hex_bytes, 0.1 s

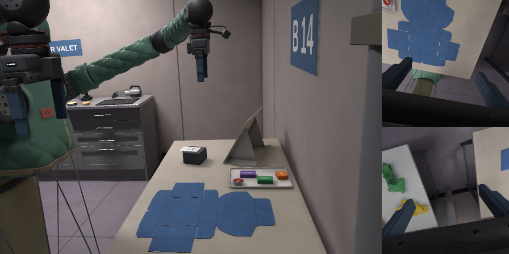R -283 119 578, 0 100 0, 15 0 99, 110. L 33 107 1074, 0 100 0, -15 0 -99, 110. Base. Camera 1497, -2 25 97, 100 7 0

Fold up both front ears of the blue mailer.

8177CF9067E48137710008137978BB8128138E3000800800800
